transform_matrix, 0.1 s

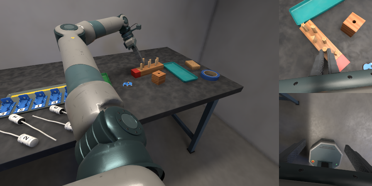R 516 79 987, 0 0 -100, 0 -100 0, 128. L 342 851 935, 44 -16 -88, -33 -94 0, 12. Camera 80 87 1272, 25 76 -60, 95 -31 0
right matrix: 1.000 0.000 -0.002 0.516 0.000 -1.000 -0.002 0.079 -0.002 0.002 -1.000 0.987; gripper: 0.128
left matrix: 0.833 -0.333 0.441 0.342 -0.294 -0.943 -0.157 0.851 0.468 0.001 -0.884 0.935; gripper: 0.012

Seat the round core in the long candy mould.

right matrix: 1.000 0.000 -0.001 0.517 0.000 -1.000 -0.001 0.079 -0.001 0.001 -1.000 0.987
left matrix: 0.834 -0.334 0.440 0.342 -0.294 -0.943 -0.157 0.851 0.467 0.002 -0.884 0.924; gripper: 0.000
